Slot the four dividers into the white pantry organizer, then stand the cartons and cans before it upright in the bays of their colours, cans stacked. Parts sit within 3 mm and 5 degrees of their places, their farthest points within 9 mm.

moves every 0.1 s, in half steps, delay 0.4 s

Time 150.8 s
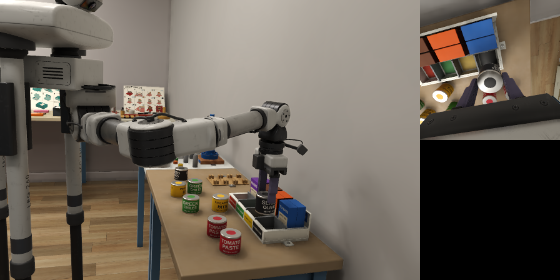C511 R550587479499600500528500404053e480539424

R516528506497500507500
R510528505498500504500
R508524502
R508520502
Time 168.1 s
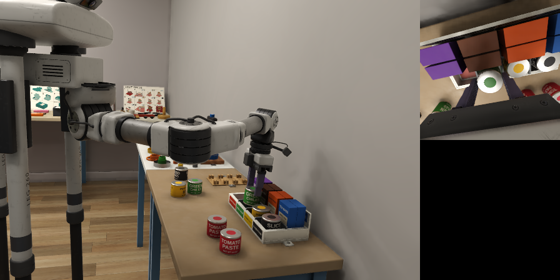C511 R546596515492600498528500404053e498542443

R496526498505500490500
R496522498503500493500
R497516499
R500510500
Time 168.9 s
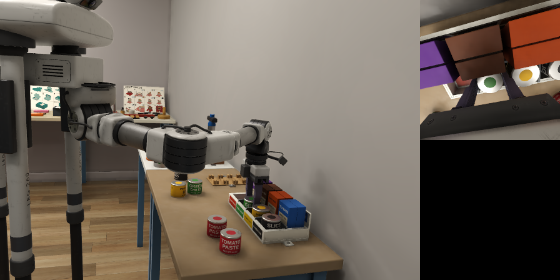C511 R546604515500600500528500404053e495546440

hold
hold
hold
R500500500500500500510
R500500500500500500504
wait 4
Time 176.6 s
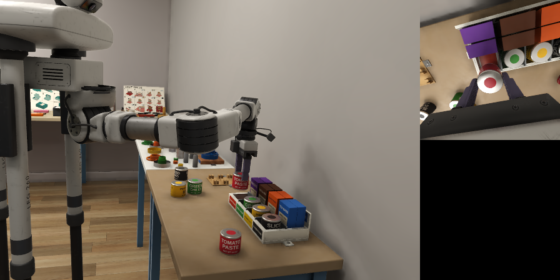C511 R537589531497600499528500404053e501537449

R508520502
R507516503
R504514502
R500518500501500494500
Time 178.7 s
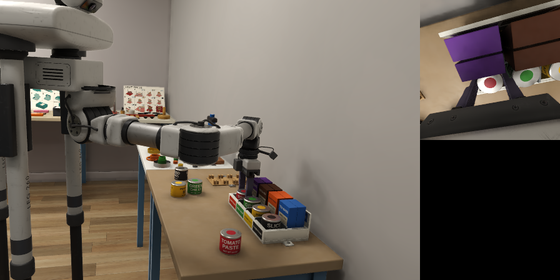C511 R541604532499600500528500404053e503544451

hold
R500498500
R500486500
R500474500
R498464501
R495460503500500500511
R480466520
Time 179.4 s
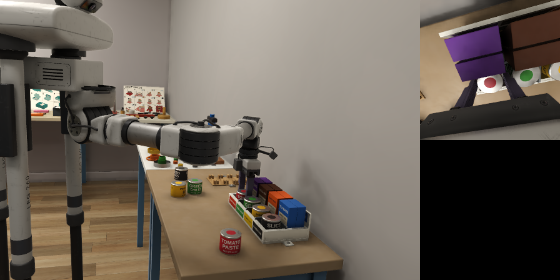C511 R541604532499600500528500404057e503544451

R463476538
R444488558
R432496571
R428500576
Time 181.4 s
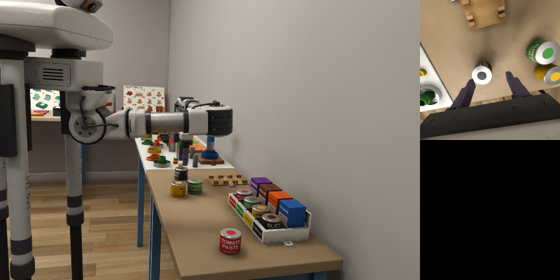C511 R482596594500600500528500404068e513538508

hold
R500500500
hold
hold
R506510506
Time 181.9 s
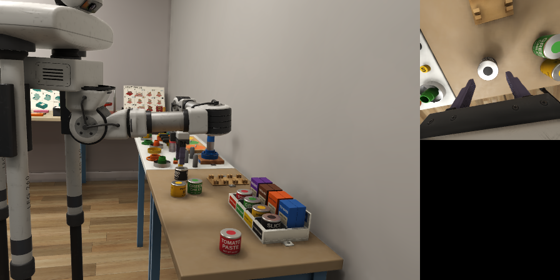C511 R480596596500600500528500404068e512537512

R513520508
R510530508
R505536504
R501540502
R500540500500500500482
R500528500
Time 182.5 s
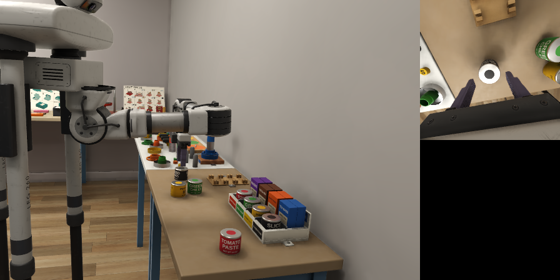C511 R482599597500600500528500404068e512538513

R500514500
R500504500
hold
hold
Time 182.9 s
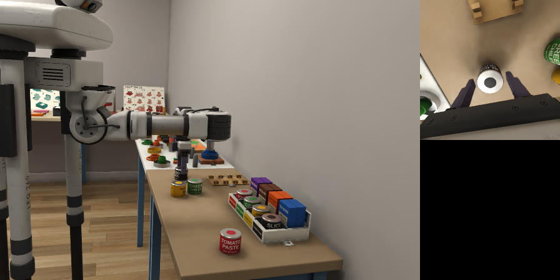C511 R482607597500600500528500404068e512542513

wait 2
R500486500
R501470497
R507448486
R516434470
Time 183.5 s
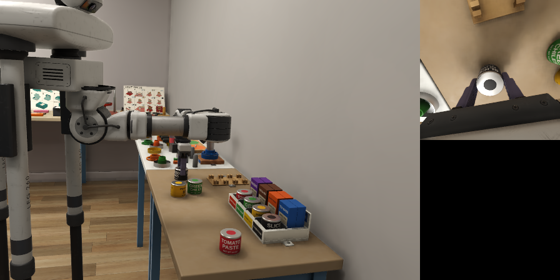C511 R482608597500600500528500404053e512543513

R533440445
R547456422e507486412
R554474407
R555484405
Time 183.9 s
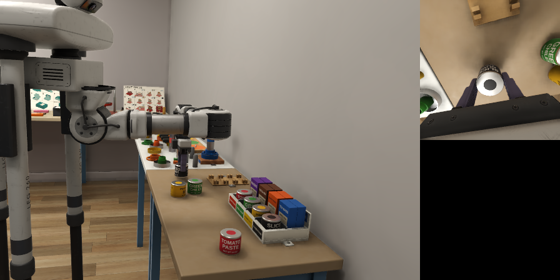C511 R482602596500600500528500404053e512540512

R556492406
R556496406
R555498405
R557498404
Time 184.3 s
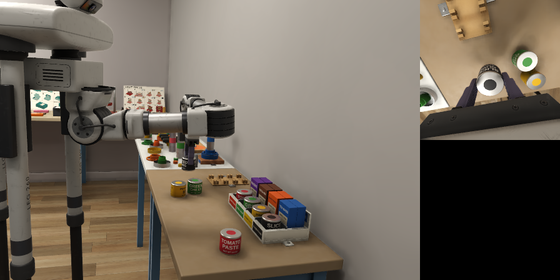C511 R491592581500600500528500404053e514536494

R555498405
R556496406
R556496406
R557498404
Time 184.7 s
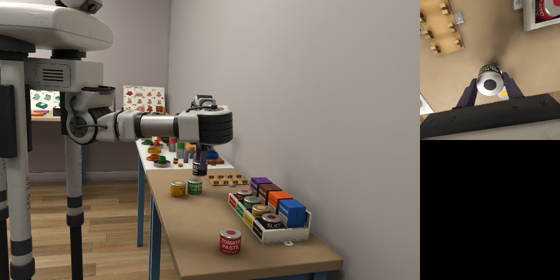C511 R503591560500600500528501404053e510537471

R557498404
R555498405
R555496405
R556496406
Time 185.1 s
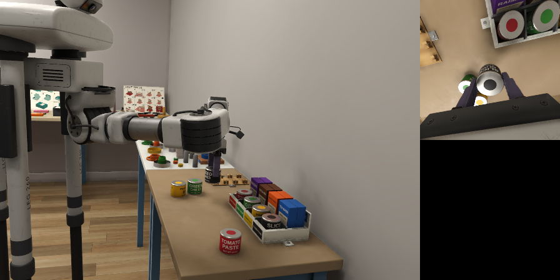C511 R515590540500600501528501404053e502538451

R556496406
R557498404
R557498404e469506470
R554496407e471506474
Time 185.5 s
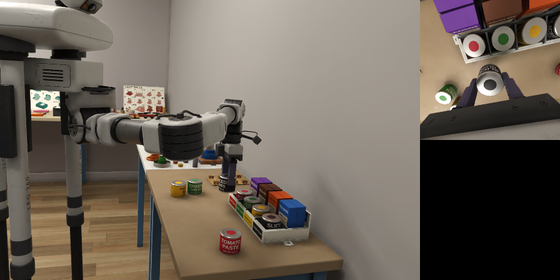C511 R527590519500600501528501404053e492539436

R550496412e478504481
R548498419
R536498441
R520500465
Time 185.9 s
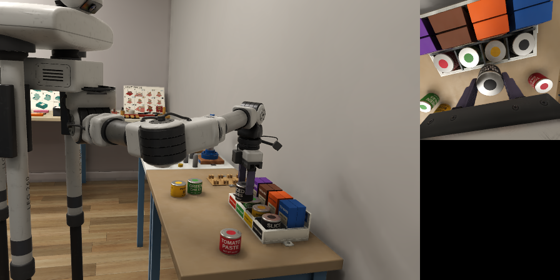C511 R539589498499600500528501404053e484540428

R509498485
hold
hold
hold
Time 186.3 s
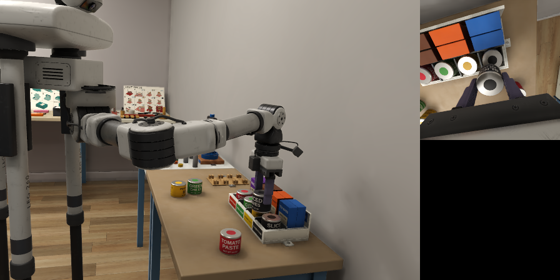C511 R548589481499600501528501404053e480540424

hold
R508502502
R518504505
R523508509
R524512508
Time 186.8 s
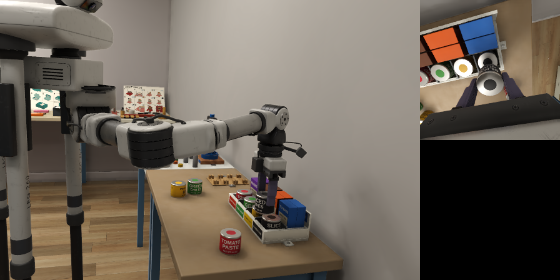C511 R549589479500600500528500404053e479540424

R518518505
R509518503
R503514501
R500508500
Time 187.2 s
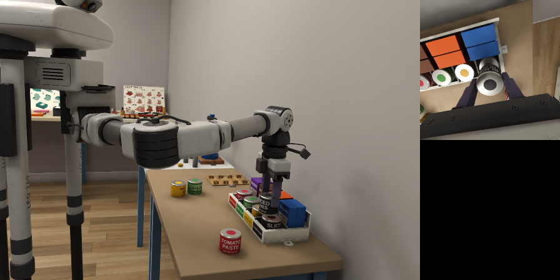C511 R553590480500600500528500404053e482540426

R500504500
hold
hold
R500502500501500502507
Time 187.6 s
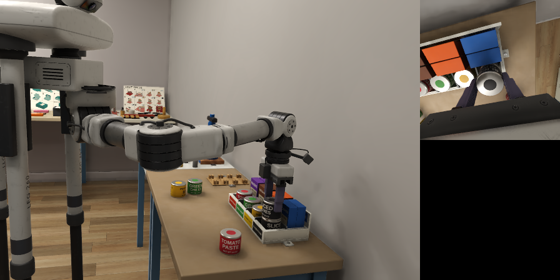C511 R555593481500600500528500404053e483542427

hold
R500504500500500500500
hold
hold
hold
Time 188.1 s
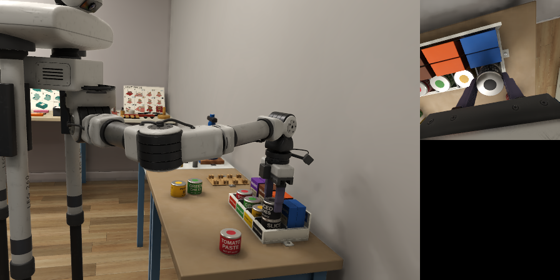C511 R555593481499600500528501404053e483542427

R500496500
R500492500
R500482500
R500474500
R495468503
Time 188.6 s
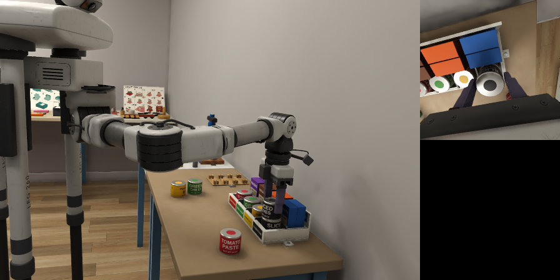C511 R555594481499600500528500404060e483542427

R488468510500500500508
R470476527
R451488546
R434496560
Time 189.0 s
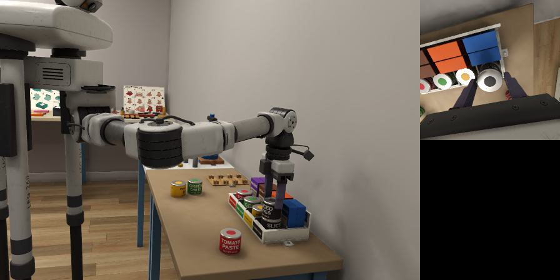C511 R555590481499600500528500404060e484541427

R425502568
R423506572
R423508572
R423508572
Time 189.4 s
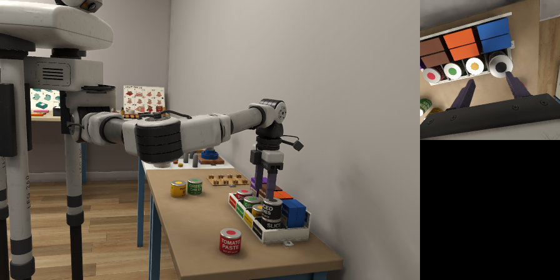C511 R547585488500600500527500404068e483538427

R422508570
R422508570e523508521
R423508572
R424510571
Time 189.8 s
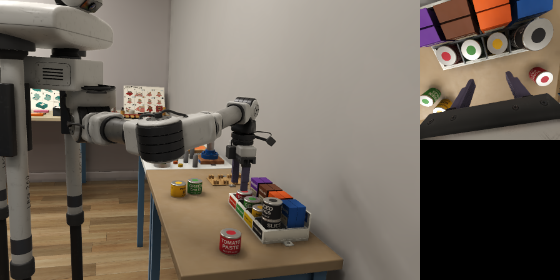C511 R530587504500600500528500404068e483538427

R423510569
R422508570
R423508572
R424510571
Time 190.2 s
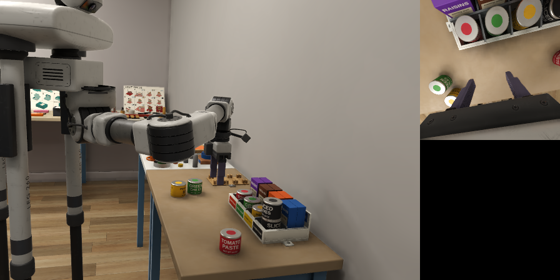C511 R514588519500600500527500404068e488538432

R424512571
R428516566
R439520556
R459520539
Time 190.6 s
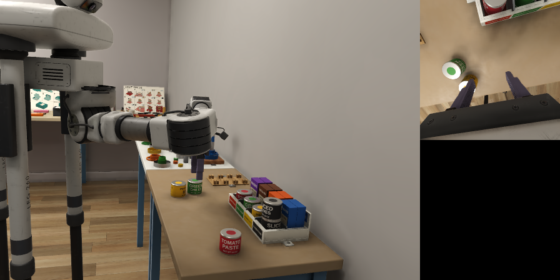C511 R497590535500600500527500404068e497537443

R476516522
R491510508
hold
hold
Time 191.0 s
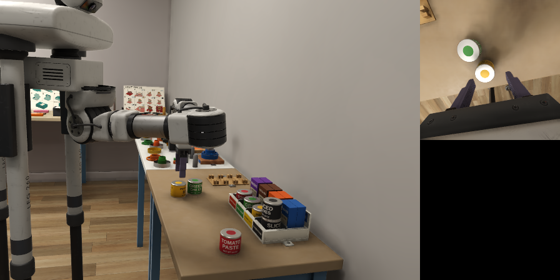C511 R483594548500600500528500404068e506536459

hold
hold
R507508500
R514520503
R511530502
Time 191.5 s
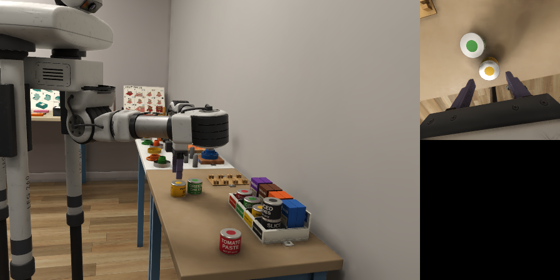C511 R481596550499600500528500404068e508537463

R504536502
R500540500
R500540500500500500482e501526502
R500528500
R500514500
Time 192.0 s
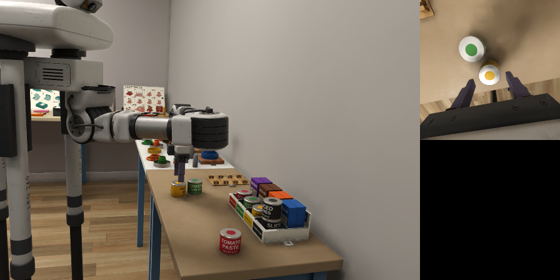C511 R483599550499600500528501404068e508538463

hold
hold
hold
R500490500
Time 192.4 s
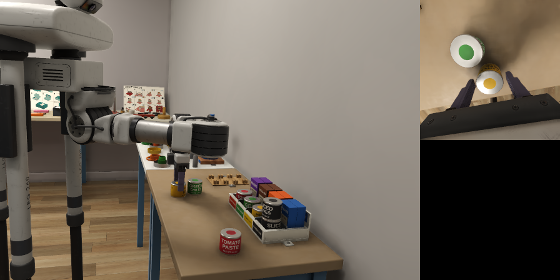C511 R483607550499600500528501404065e508543463

R502478499
R509470492
R521468481
R544470464
R562472448
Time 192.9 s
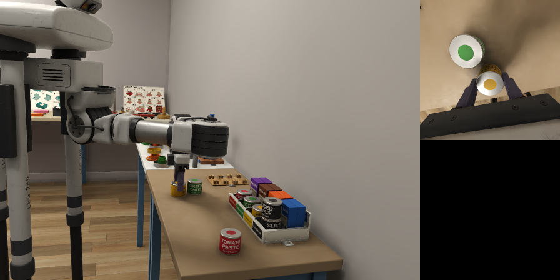C511 R483607550499600500528501404053e508543463

R573476436
R578480433
R578484433
R578484433
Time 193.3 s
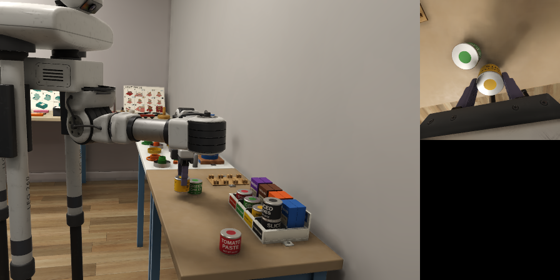C511 R488601546499600500528501404053e506540457

R580484432
R580484432
R578484433
R579484434
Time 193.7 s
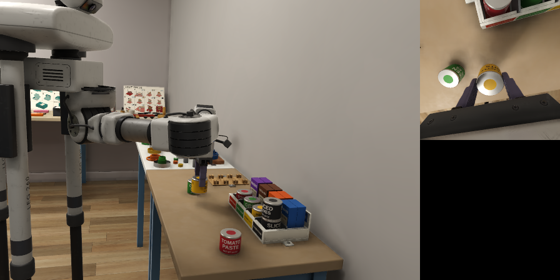C511 R504596532499600501528501404053e496538442

R579484434
R578484433
R571486437
R564488444
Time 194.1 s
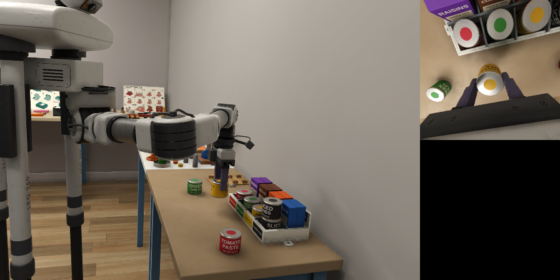C511 R521593517499600501528501404053e489537433

R548490459
R530494476
R513496491
R503498498
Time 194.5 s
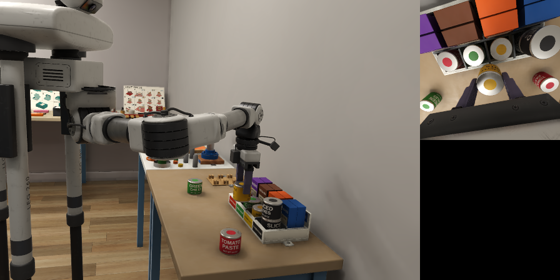C511 R537590502499600501528501404053e485537430

hold
hold
hold
R507502503
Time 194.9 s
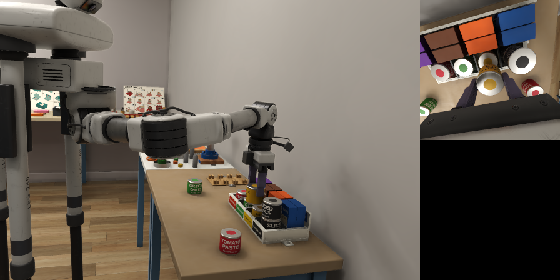C511 R545588496499600500528501404053e485536429

R516504506
R524508508
R524512508
R518516505
R509518503
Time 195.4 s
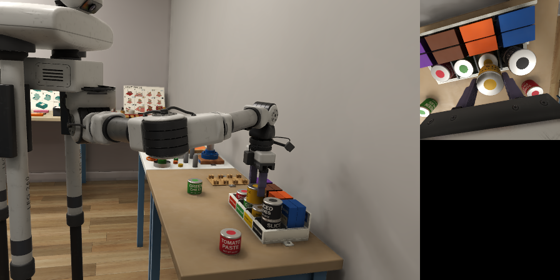C511 R546589496499600500528501404053e486536430

R503514501
R500510500
hold
hold
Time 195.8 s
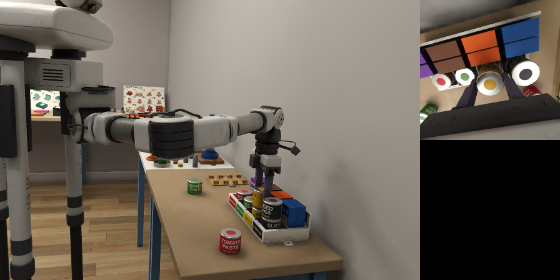C511 R550592498499600500527500404053e489537433

R500502500500500500510
R500502500500500500505
hold
hold
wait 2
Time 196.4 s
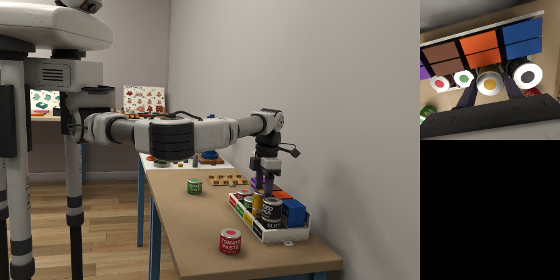C511 R550593498499600500528500404053e489538433

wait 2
R500498500
R500494500
R500484500
R500474500
R498464501
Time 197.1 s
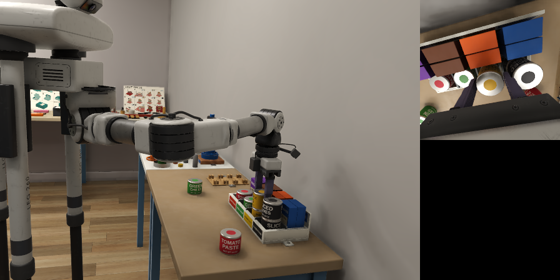C511 R550594498499600500528500404058e489538433

R496460505500498500510
R485468517
R471484533e506500506
R453496552e506502506
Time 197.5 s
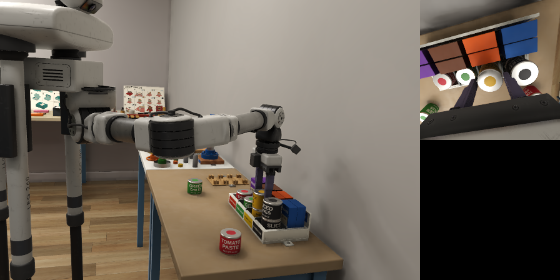C511 R550589498499600500527500404058e489537433

R440506565e509500511
R433512572e515504516
R432514575e521506522
R432516575e524500530
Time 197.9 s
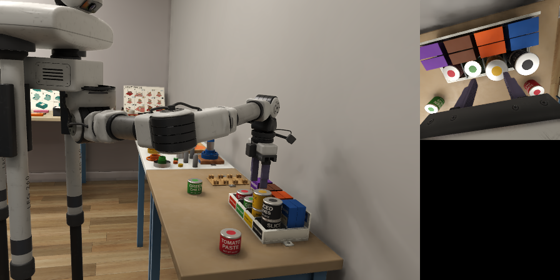C511 R546584503500600500528500404063e489534434

R432518575e525500531
R434518574e528506536
R434516574e532504546
R432518575
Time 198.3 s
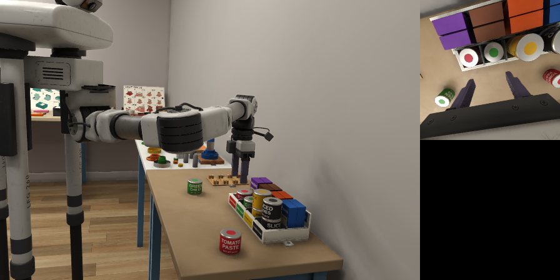C511 R532586519500600500528500404068e492535437

R432518575
R432518575
R434516574
R438514569
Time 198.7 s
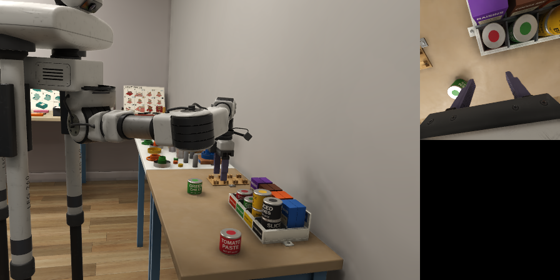C511 R517590535500600500528500404068e499535446

R446514559
R461510542
R477506527
R489502512
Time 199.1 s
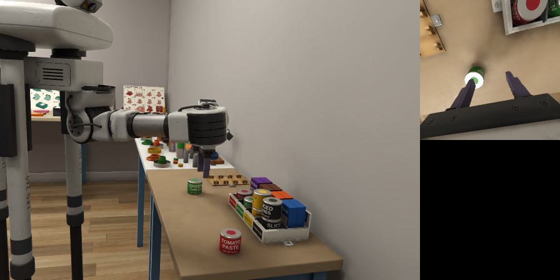C511 R503594551500600500528500404068e506535460

hold
R500500500
hold
hold
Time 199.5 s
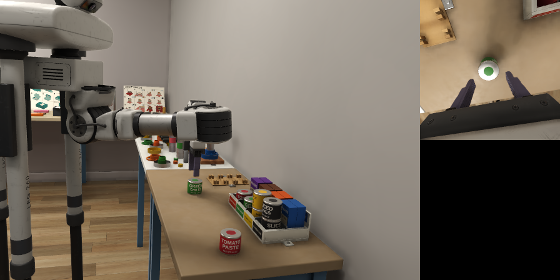C511 R496596559500600500528500404068e510535470

R508508502
R515520505
R511530502
R506536501
R500540500
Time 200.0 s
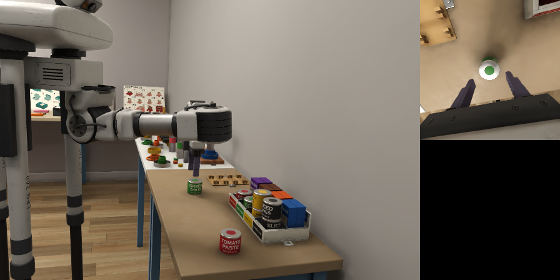C511 R496596560499600500528500404068e510535471

R498542501500500500482
R500528500
R501512502
R500504500
